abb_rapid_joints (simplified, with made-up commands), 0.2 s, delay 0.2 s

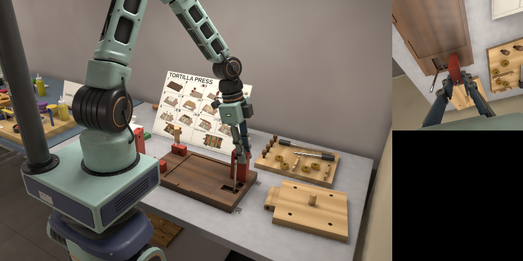R joints -10 26 -40 128 6 24 59, 365 -231 977, 0 -27 -96, 100 0 0, 25. Torso joints 431. Base. Camera -441 -556 1500, 75 47 -45, 53 -85 0
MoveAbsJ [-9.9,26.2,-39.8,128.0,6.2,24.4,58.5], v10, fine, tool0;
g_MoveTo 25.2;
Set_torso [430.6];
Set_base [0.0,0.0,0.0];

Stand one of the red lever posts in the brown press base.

MoveAbsJ [-9.7,26.2,-39.7,128.1,6.2,24.4,58.4], v10, fine, tool0;
g_MoveTo 47.4;
Set_base [-0.1,0.0,0.0];
